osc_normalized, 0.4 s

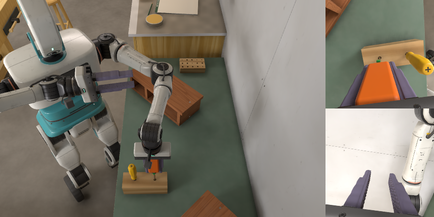R 400 141 518, 48 88 0, 0 0 -100, 40. L 566 101 170, 1 0 -100, -61 -79 0, 42. Base. Camera 984 -171 1180, -49 38 -78, 62 79 -1

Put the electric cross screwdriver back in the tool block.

[0.000, 0.000, 0.000, 0.000, 0.000, 0.000, 0.38, 0.001, 0.000, -0.133, 0.000, 0.000, 0.000, 0.50, 0.000, 0.000, 0.000]
